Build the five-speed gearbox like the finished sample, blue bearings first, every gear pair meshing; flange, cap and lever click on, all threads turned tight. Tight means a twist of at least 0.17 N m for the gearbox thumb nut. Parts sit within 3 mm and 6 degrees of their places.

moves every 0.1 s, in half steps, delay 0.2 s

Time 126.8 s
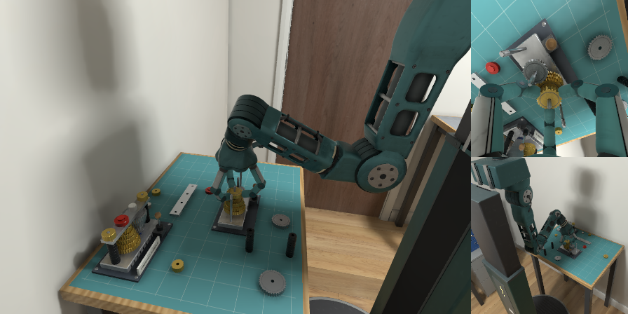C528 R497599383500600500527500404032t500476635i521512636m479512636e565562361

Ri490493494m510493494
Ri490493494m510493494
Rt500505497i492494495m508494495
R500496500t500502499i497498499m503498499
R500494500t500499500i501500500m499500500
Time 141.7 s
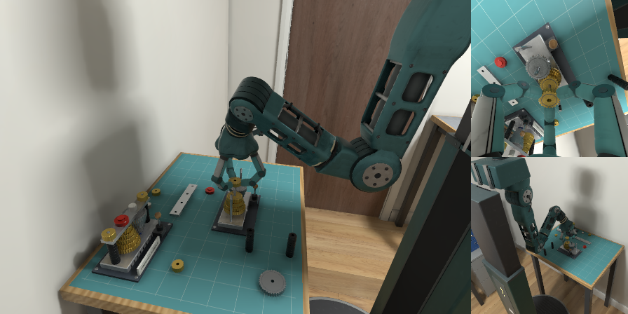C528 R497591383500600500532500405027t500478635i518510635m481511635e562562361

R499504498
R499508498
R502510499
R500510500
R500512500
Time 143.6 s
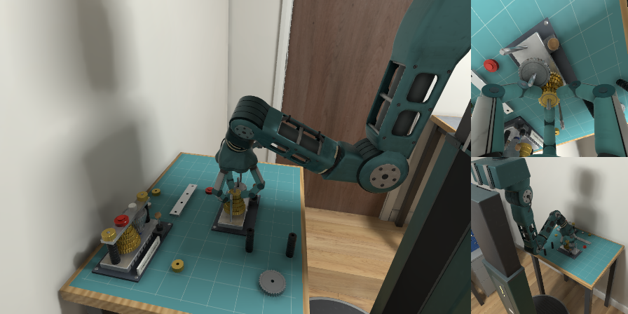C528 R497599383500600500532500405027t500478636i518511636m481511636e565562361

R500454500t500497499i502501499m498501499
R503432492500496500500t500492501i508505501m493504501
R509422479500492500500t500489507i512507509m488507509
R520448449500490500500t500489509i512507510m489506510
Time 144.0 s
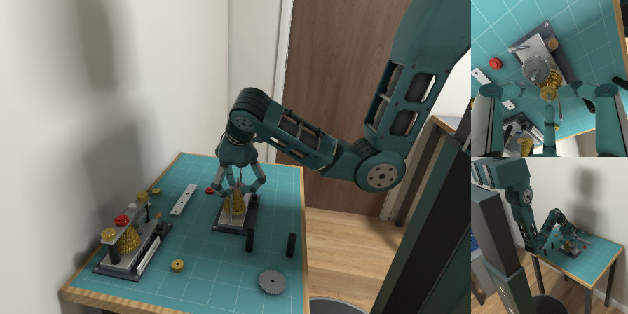C528 R497594383500600500532500405032t500475635i520512635m479512635e563562361

R532488420499486498500
R537512407499484498500t500496504m497502503
R537522405500484500500t500498502
R535532408500484500500
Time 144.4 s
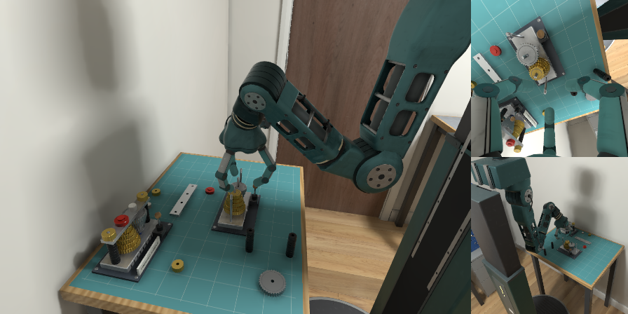C528 R501583372500600500539500408059t500463644i533519645m467519645e563562360

R533544413499484498500
R533554417497484499500
R532560420497484499500
R531564422497484499500
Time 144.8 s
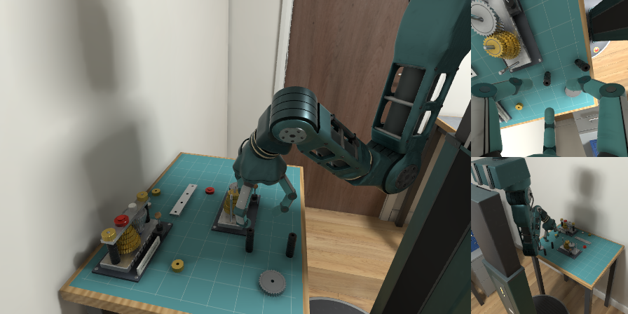C528 R508588355499600501548501412062t500461646i534519645m466520646e571562361

R527564428497484499500
R520558453497488499500
R510548477498492501500
R503528492
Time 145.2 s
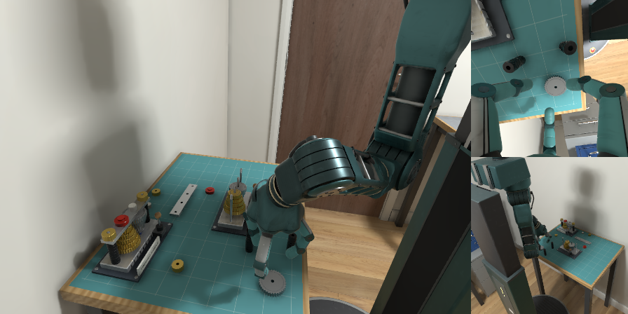C528 R515602336500600501560501420062t500461646i534519645m466520646e574562363

hold
hold
hold
R500510500499500498500
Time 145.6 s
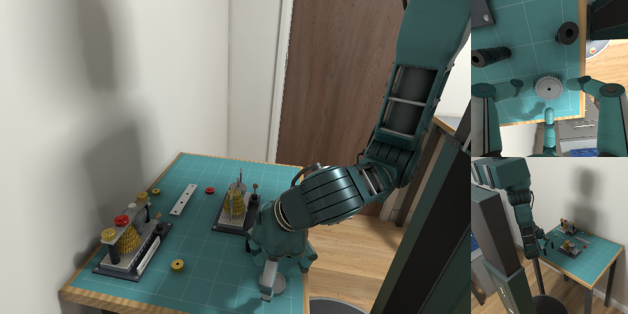C528 R516609333500600500562500422062t500461646i534519645m466520646e575562364

R498520501
R499522503
R500518500
R500514500
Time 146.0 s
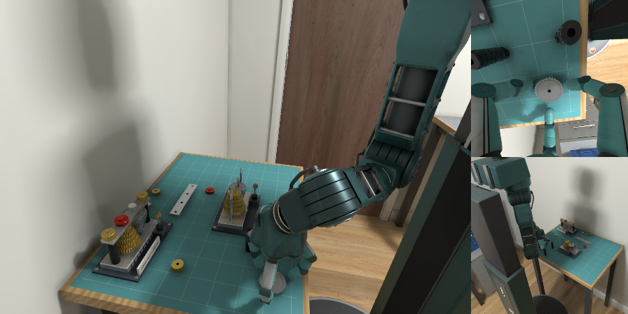C528 R516611333500600500562500422062t500461646i534519645m466520646e575562364

R500510500
hold
R500506500
Rt500499501
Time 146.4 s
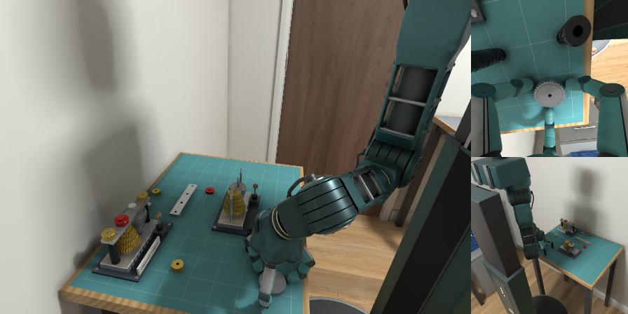C528 R516613334500600500562500422062t500461645i534519645m466520646e575562365

Ri501500501
Rt500501498i498499496m503499496
R500510500t500505493i496498493m504497493
R500512500
R502510499i496498494m504498494
R502508499t500502498i496497497m504498497
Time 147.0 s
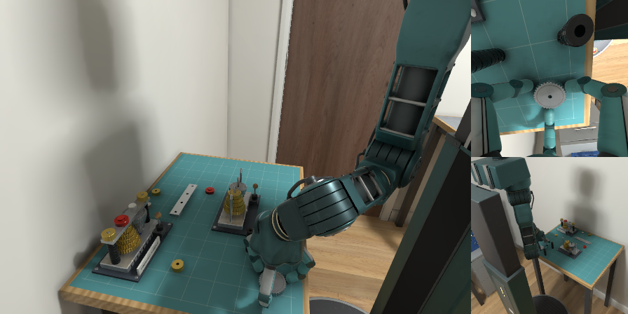C528 R516615334500600500562500422055t500464641i531518640m470518641e575562365

R502508499i495497498m501500500
R502508499t500503499i500500501
Rt500503499i501500500
R500506500t500501501i499499499m501500500
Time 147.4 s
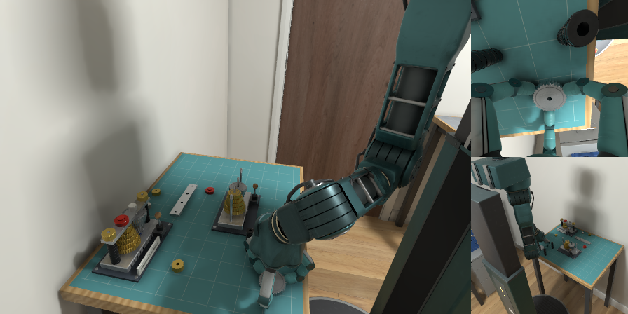C528 R516616334500600500562500422050t500466637i528516637m471517637e575562365

Rt500504500i492495496m507496497
Rt500508498i486492493m513493494
Rt500512496i483490490m517490491
Ri484491491
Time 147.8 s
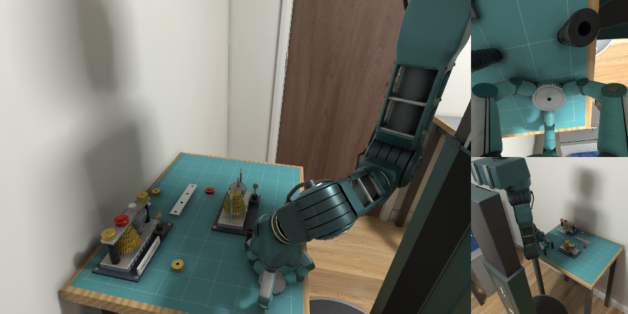C528 R516616334500600500562500422047t500468637i527515636m472516637e575562365

R502500499
R502480499
R501454502500502500500
R495426513500510500500
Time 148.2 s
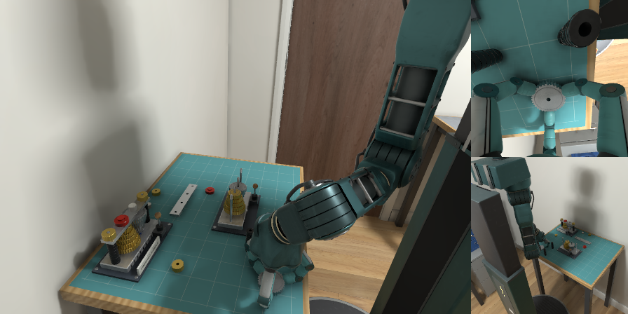C528 R516616334500600500562500422045t500468637i525515636m473516636e575562365

R491414530500518500500
R483424554500522500500
R478442578500522500500
R473458591502522499500
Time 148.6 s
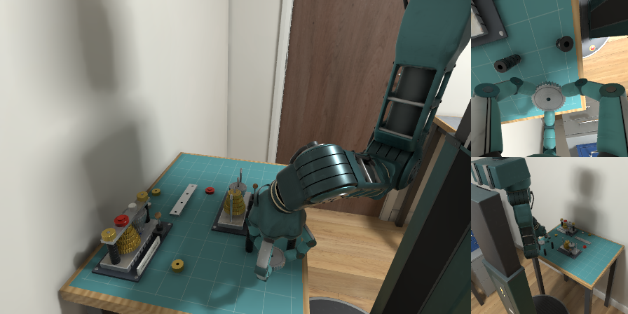C528 R515600338500600500555500417045t500468638i525515636m473516636e574562363

R470470596502522499500
R471474598502522499500
R471474598502520499500
R469476599503520501500
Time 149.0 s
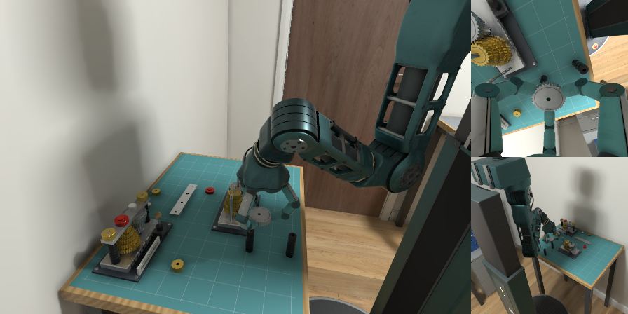C528 R509592357501600499541499409045t500468638i525515636m473516636e573562361

R469480599503522501500
R470492601503522501500t500512494i485491492m515491492
R470502596502520499500
R477510576502516499500
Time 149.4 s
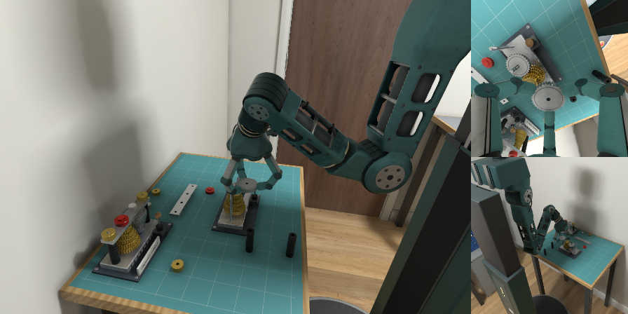C528 R503587378500600499526499403045t500468638i525515636m473516636e566562360

R484512550503512501500
R493508525
hold
R500500500500500500500
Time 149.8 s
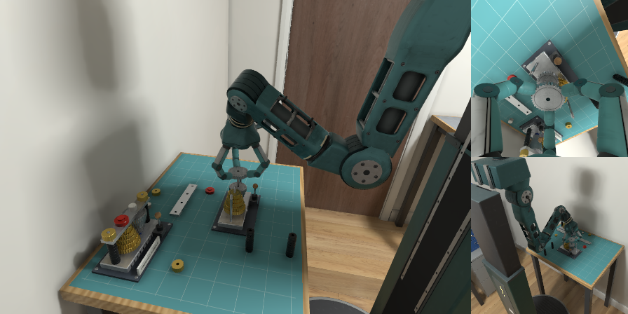C528 R499589393501600500515500401045t500468638i525514636m473516637e559561363

hold
hold
R501500497
R503500497t500513494i486492493
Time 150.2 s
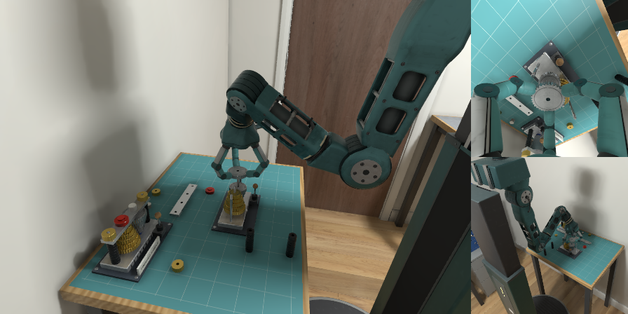C528 R499589393500600500515500401045t500468638i525514636m473516637e559561363

R503506497
R502510499
R500512500
R498512501
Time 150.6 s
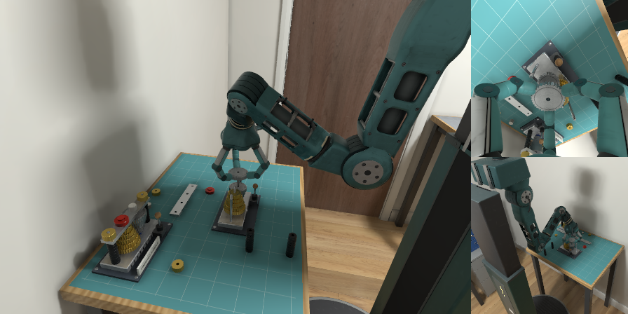C528 R499590393500600500515500401045t500468638i525514636m473516637e560561363

R498512501
R500512500
R500516500
R500522500
